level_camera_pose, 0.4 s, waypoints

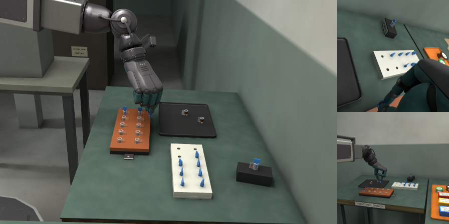R -29 405 785, -4 100 8, 63 9 -77, 0, tips 22 39 123, 21 54 120, 6 29 74, -7 27 66, -18 29 66. Base. Camera 495, 3 46 89, 100 -7 0
R493601446496600508563509423000t500500500i500500500m500500500r500500500l500500500 B500500500

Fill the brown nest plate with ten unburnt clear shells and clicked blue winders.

R475604458499600508521509403000t500503499i500498499r499500501l502500498
